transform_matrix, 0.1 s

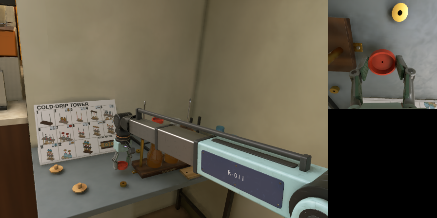R 841 99 812, 0 0 -100, -11 99 0, 56. Camera -78 466 1433, 81 -50 -32, -50 -86 9
matrix: -0.994 -0.106 0.005 0.841 -0.106 0.994 0.003 0.099 -0.005 0.002 -1.000 0.812; gripper: 0.056

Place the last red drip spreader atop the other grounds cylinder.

matrix: -0.999 -0.045 0.005 0.796 -0.045 0.999 0.003 0.089 -0.005 0.002 -1.000 0.856; gripper: 0.044
